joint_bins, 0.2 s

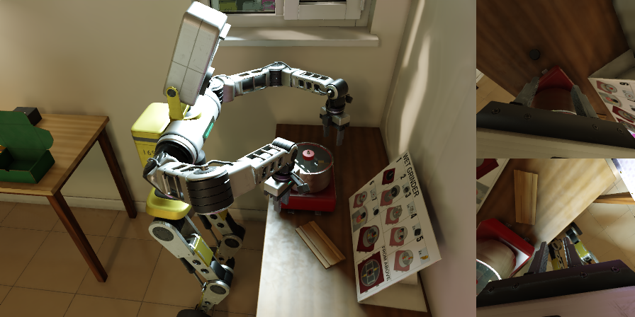R joints 128 38 -122 119 -67 71 96, 368 -140 222, 0 0 -100, -46 -89 0, 30. L joints 84 48 -76 87 -96 95 80, 511 263 188, 5 -2 -100, 67 -74 5, 63. Torso joints 421. Base. Camera 448 -844 1012, -21 73 -65, 97 23 -6

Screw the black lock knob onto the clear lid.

128 128 128 128 128 128 128 70 113 139 125 127 123 117 158 146 128 128 128 128
